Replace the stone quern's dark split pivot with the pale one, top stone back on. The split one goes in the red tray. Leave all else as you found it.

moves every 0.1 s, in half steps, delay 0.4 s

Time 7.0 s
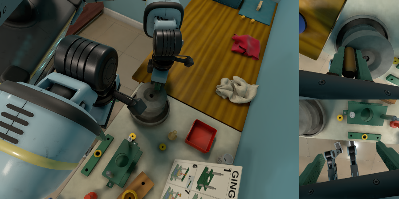C561 R480608294502600500480500402096e445565225 L517635341500600502479502402020e503582415

R543556572494506474500 L579474549
R543556574494506474500 L585476552
R543554574494508474500e552502585 L587486550
R541552572494508474500 L587496550
R536546563494506476500 L577500547
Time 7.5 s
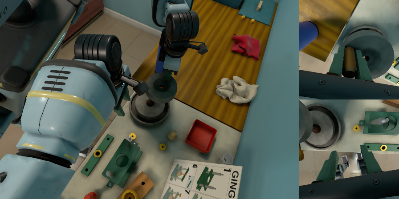C561 R489621311520598494475499403038e456564236 L527627347500600501479501402020e502578418

R529540551494504482500 L562502538
R519526534497502486500 L543498526498500500500
R510516521499502490500 L523496514
R503506510 L506492503
hold
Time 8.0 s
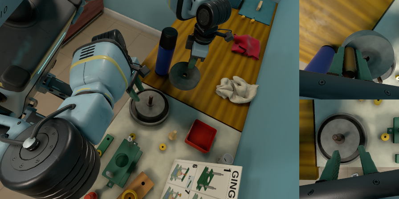C561 R499635330540591486469499405037e470566259 L550627361500600501479501402020e502580420

hold
L498490498494500503500
hold
hold
R498498498
hold
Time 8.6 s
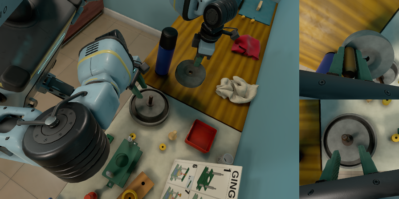C561 R502638334545588485468500405037e473568267 L555628364500600501479501402020e502581419

R498498500
hold
hold
R508506499
R518516496
